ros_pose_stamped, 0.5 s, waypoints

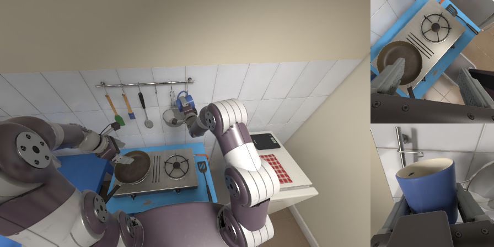R 637 -64 1342, 98 18 -2, 2 -23 -97, 76. L 365 232 1290, 25 -36 -90, -85 -53 -3, 94. Camera 24 -8 1799, 70 -8 -71, -11 -99 0
right_pose: {position: {x: 0.6373, y: -0.0644, z: 1.3420}, orientation: {x: -0.598, y: 0.391, z: -0.507, w: 0.482}}
right_gripper: {position: 0.0761}
left_pose: {position: {x: 0.3651, y: 0.2324, z: 1.2905}, orientation: {x: 0.852, y: -0.474, z: 0.201, w: 0.097}}
left_gripper: {position: 0.0940}

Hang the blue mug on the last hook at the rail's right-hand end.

right_pose: {position: {x: 0.6549, y: -0.1026, z: 1.3417}, orientation: {x: -0.596, y: 0.392, z: -0.509, w: 0.482}}
right_gripper: {position: 0.0590}
left_pose: {position: {x: 0.3648, y: 0.2319, z: 1.2906}, orientation: {x: 0.852, y: -0.474, z: 0.201, w: 0.096}}
